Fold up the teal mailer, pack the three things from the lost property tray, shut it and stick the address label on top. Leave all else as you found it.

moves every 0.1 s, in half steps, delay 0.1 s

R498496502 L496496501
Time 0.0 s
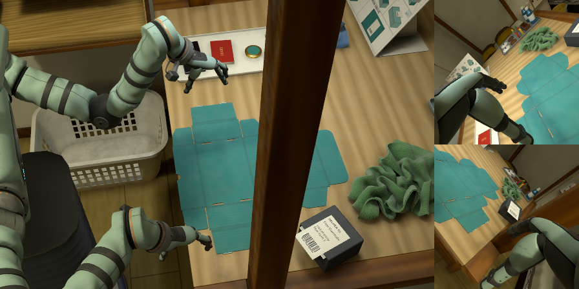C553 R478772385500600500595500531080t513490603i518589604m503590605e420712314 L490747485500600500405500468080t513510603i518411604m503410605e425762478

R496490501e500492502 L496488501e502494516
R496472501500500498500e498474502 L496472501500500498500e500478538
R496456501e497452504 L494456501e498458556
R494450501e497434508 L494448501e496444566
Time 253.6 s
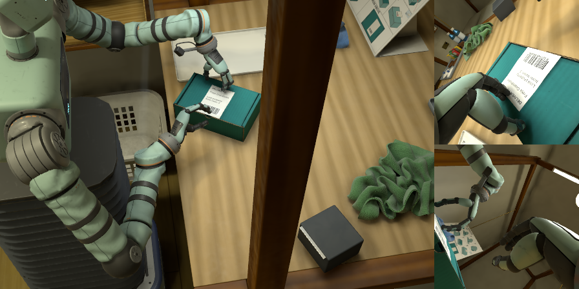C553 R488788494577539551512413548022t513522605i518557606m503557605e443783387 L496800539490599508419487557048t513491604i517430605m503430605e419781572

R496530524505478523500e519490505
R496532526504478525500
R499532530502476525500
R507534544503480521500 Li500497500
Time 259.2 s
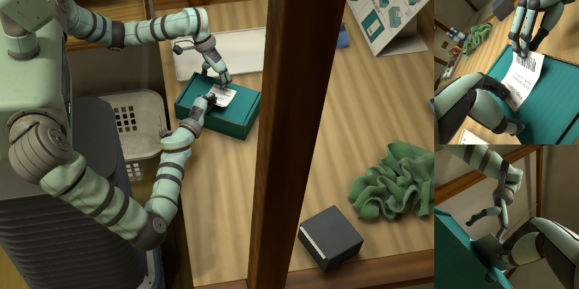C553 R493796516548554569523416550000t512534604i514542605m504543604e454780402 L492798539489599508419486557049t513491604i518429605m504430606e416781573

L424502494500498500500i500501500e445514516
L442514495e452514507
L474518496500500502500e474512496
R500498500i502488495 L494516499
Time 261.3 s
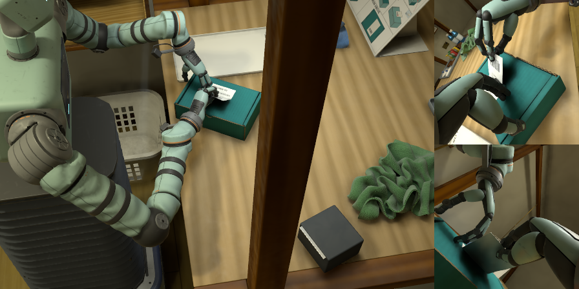C553 R494792518548554569523416550000t513535604i519542605m503543605e457778404 L480800538490599508418488556048t513491604i518430606m504431605e406785575

R501484504
R502484502
R500486500
R500486500 Lm500497501
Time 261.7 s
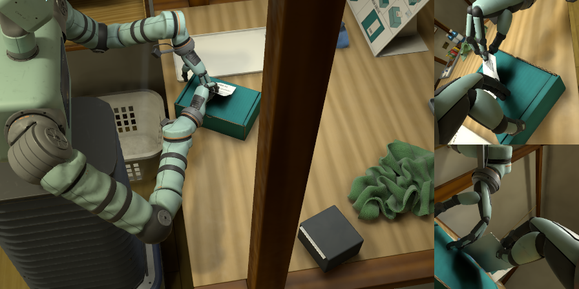C553 R494789519548554569523416550000t513535604i519542605m503543605e459776404 L480800539490599508418488556048t513491604i518430606m504430605e406785575

R500486500
hold
Li499500499
hold
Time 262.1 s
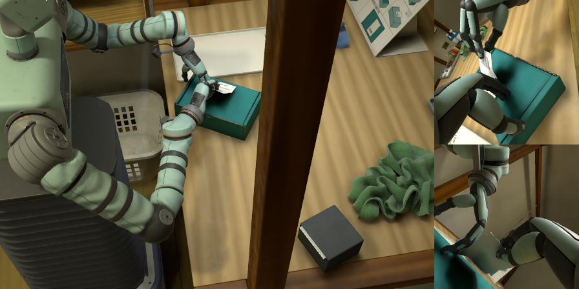C553 R494786519548554569523416550000t513535604i519542605m503543605e460775404 L480800538490599508418488556048t513491604i518430606m503430605e406785575

R498496500
R498496500 Lm501496502
hold
L496502499i500499501
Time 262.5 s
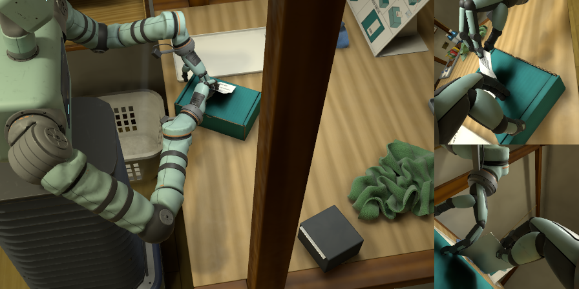C553 R494786519548554569523416550000t513535604i519542605m503543605e460775404 L480801538490599508418487556048t513491604i517430605m503431605e406785575

Rt501517492i498489495m501495498 L496498501i501500501
L491492505
L484486510
R500494500i496492496m500494497 L489478521
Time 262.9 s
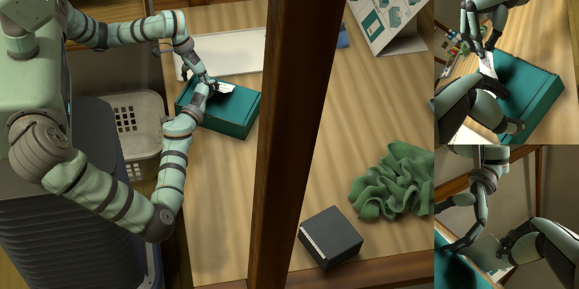C553 R494786519548554569523416550000t513534604i521541605m504544605e460775404 L479800539489599508418487556050t513491604i518430606m504427607e405784577

R503488505e511490506 L499470530m499502499
R507484509e515486510 L507470533m499503499
R509484509 L511478532
R507486507t503517492i497490495 L510488524m500502499
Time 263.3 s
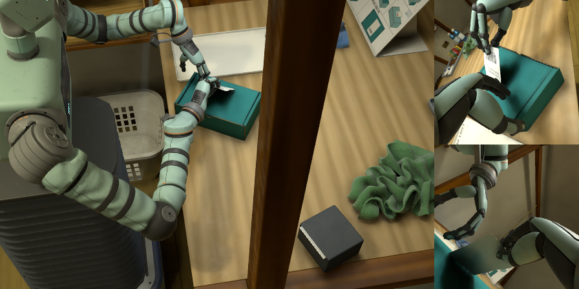C553 R495785521548554569523416550000t512535604i519542605m503544605e462774405 L479795545489599508418486556049t513491604i518430606m504428606e406780581

hold
hold
Rt504517493i501488495
hold
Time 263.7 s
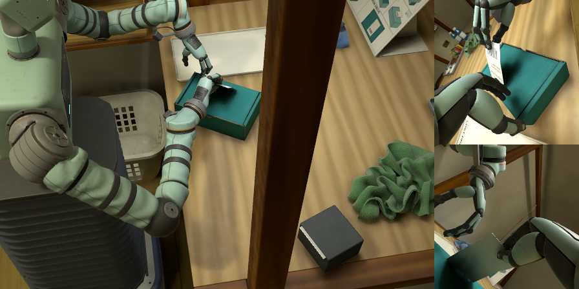C553 R497783522548554569523416550000t511535603i514542605m503543605e463773406 L480794548489599508418486556048t513491604i518430606m504430605e406779582

L498498500
hold
R496496497
hold
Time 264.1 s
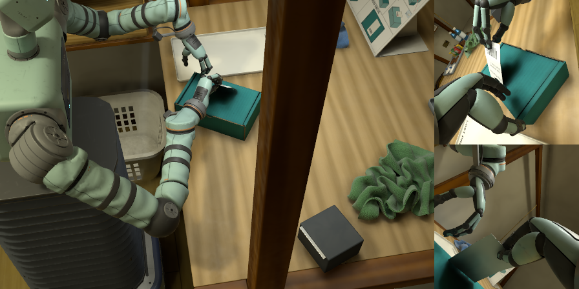C553 R497783522548554569523416550000t511535604i515542605m503543605e463773406 L480794548489599508418486556048t513491604i518430606m504430605e406779582

L498496498
hold
hold
R503496505
R508494511
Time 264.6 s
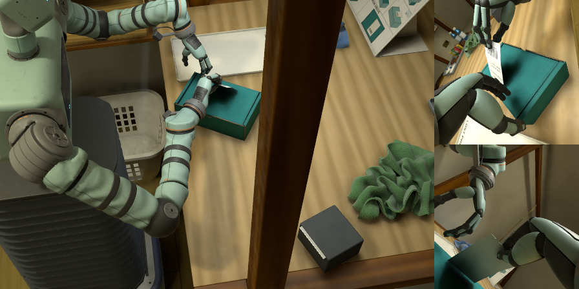C553 R496783522548554569523416550000t511535604i515542605m503543605e463773406 L480794548489599508418486556048t513491604i518430606m504430605e406779582

R508494513
R505500509502500500500
R496512497504500499500
R492520485507500497500
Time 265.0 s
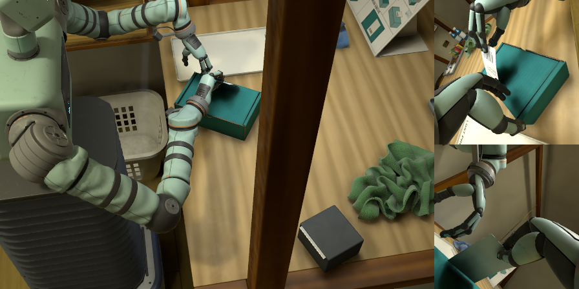C553 R498783524548554569523416549000t511535604i515542605m503543605e463773409 L480794548489599508418486556048t513491604i518430606m504430605e406779582

R491522478509500495500e467532489
R489526478509500495500
R491526480509500497500
R493526483509500497500
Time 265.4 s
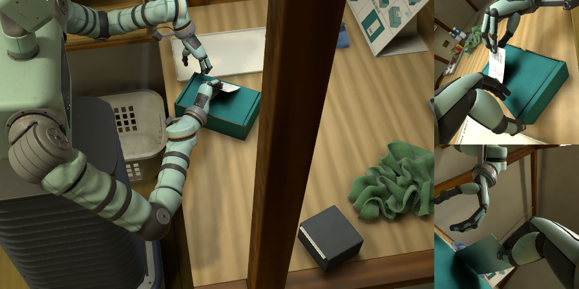C553 R496789520549548573520413544000t511535604i515542605m503543605e454781406 L480794548489599508418486556048t513491604i518430606m504430605e406779582

R492526487509500495500
R494526489509500495500
R493522491
R495518493
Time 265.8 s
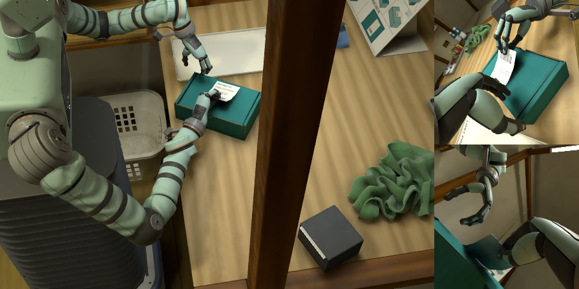C553 R495795518550542575518409539000t511535604i515542605m503543605e452782406 L480794548489599508418486556048t513491604i518430606m504430605e407779582

R497510495
hold
R498498498
hold
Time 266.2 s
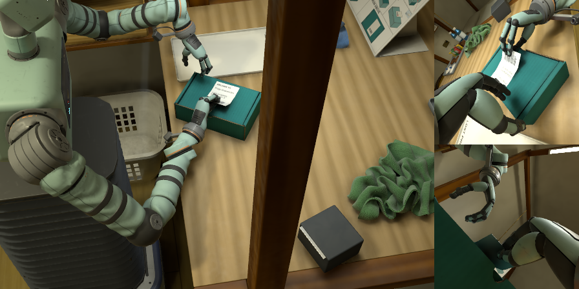C553 R495798517550542576518409538000t511535604i515542605m503543605e452783406 L480794548489599508418486556048t513491604i518430606m504430605e406779582

L503498496500498498500
L529500482497492493500e518516472
L559502469492488489500e536524451
L573504463490486484500
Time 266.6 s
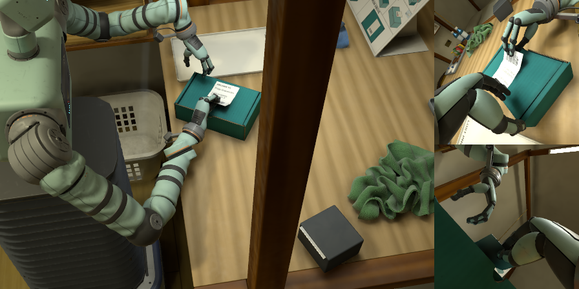C553 R495798517550542575518409539000t511535604i515542605m503543605e452783406 L483794547490599507417488554048t513491604i518430606m504430605e408780580

L573506461493486483500
L569514462494490485500
L562522467496492489500
L538522479
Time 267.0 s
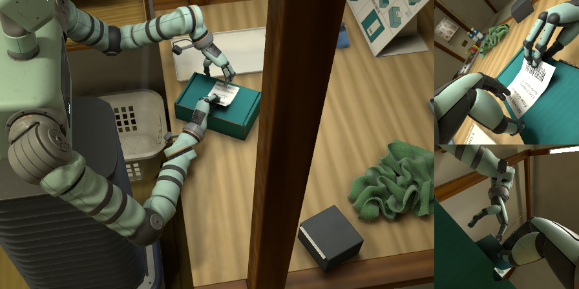C553 R495798517550542575518409539000t511535604i515542605m503543605e452782406 L501797538501600500411501546048t513491604i518430606m504430605e418784567

L511518492499498496500
L500514498
L498512500
L498512500
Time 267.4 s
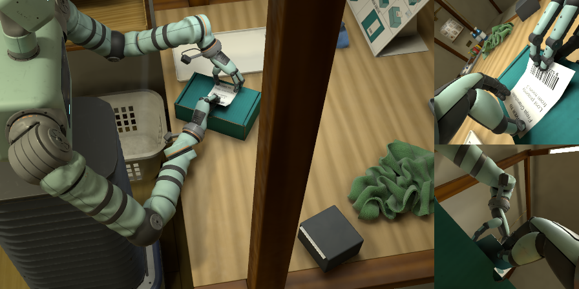C553 R495798517550542575518409539000t511535604i515542605m503543605e452782406 L505801537503600499411503545048t513491604i518430606m504430605e418785565

hold
hold
Rt503513495i501489496m501497498 L498512500
Rt501505499i501497499m500499500
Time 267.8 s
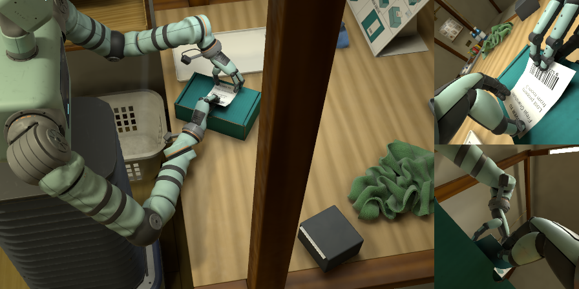C553 R495798517550542576518409538000t511534604i515542605m503543605e452782406 L505801536502600499410502545049t512492604i518430606m504430605e419785565

Rt500499500i500501500m500501500
Rt500499500i500502500m500502500
Rt500499499i499506501m500503500 Lt501499501
Rt500499499i499505500m500503500
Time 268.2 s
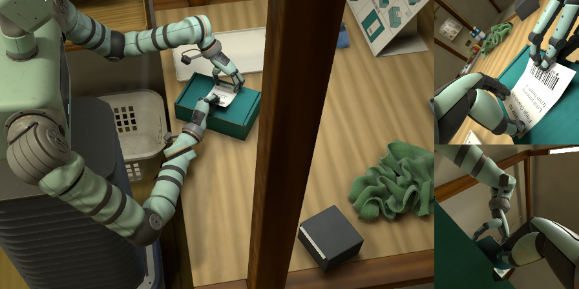C553 R495798517550542576518409538000t511532605i515541605m503544605e452782406 L505801536502600499411502545049t512492604i518430606m504430605e419785565

Rt501495499i499511500m499507500
Rt501493500i501510500m500507500 Lt502499501
Rt502493500i502508499
Rt502495501
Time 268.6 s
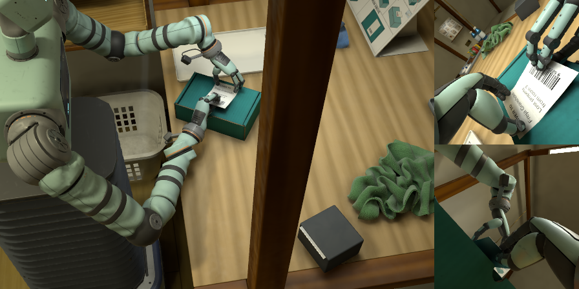C553 R495798517550542575518409538011t511526604i515550605m503551605e452782406 L505801536502600499410502545048t512492605i518430606m504430605e419785565

Rt503497500i502501500
hold
R498498500t503500500
R493498491i501500500
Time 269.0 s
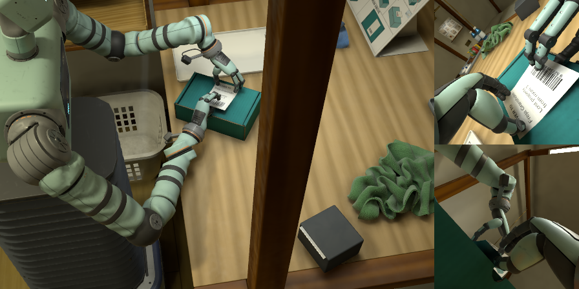C553 R495798517550542575518409538017t512522604i517552605m503553605e452782406 L505801536502600499410502545049t512492605i518430606m504430605e419785565

R491496482
R491496478t500502500 Lt500496500i500503500m500501500
R490496476t498502500 Lt499490499i500507499m500503500
R490496474t497502500 Lt497501499i500500499m500499500
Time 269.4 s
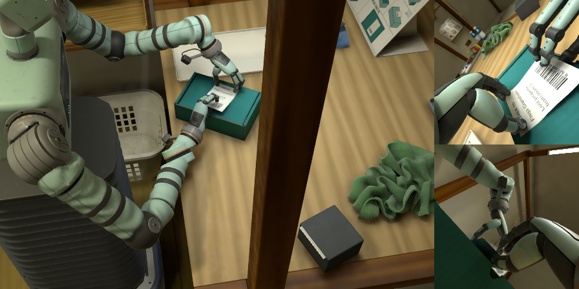C553 R493798515550542575518409539017t516523605i518552605m503553605e451783403 L505801536502600499410502544047t515490605i518431606m504431605e419785565

R490494470t496502500 Lt496503500i500497500
R486480449 Lt495507500m500498500
R484466431t499502500 Lt495507500
R492456422 Lt495507500
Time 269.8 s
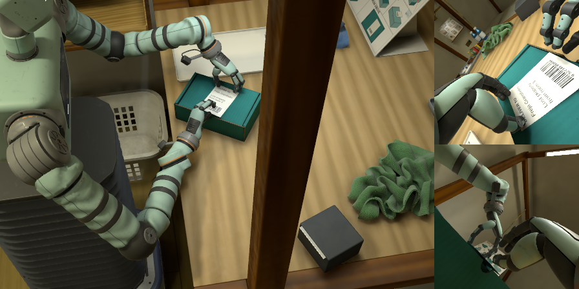C553 R491796507550542575518410539015t513525605i518552605m503553605e449782395 L505801536502600499410502544044t515487604i518431605m504430605e419785565

R502450423 Lt495507500
R512448425 Lt495508501
R515450431 L497512506500500498500t494508501
R508468461 Lt494509501
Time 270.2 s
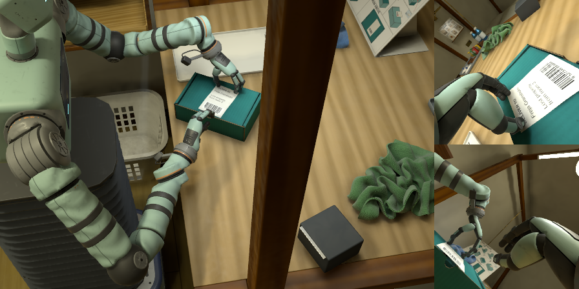C553 R491786489550542575518410539013t513526605i518552605m503553605e446775378 L505801536502600499410503544045t514488604i518430605m504430605e419785565

R502488490
L497512508t494510500
Lt494511499
hold
